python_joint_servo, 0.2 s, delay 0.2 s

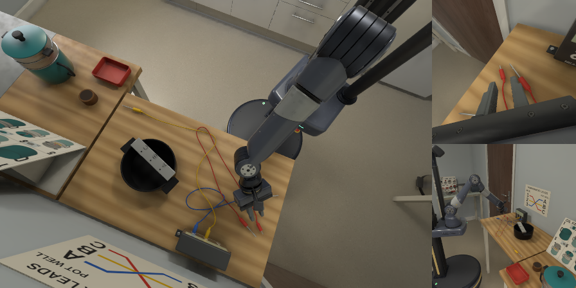R joints -1 47 86 65 45 67, 599 149 72, 30 64 -71, 91 -41 2, 26. Torso joints 498. Base. Camera 696 -11 751, -27 -14 -95, -67 74 7
arm.servo_j([-0.013, 0.820, 1.506, 1.131, 0.778, 1.167])
arm.gripper.move(0.026)
torso.move(0.498)
base.move(0.000, 0.000, 0.000)

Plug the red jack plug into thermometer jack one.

arm.servo_j([-0.029, 0.863, 1.475, 1.122, 0.800, 1.153])
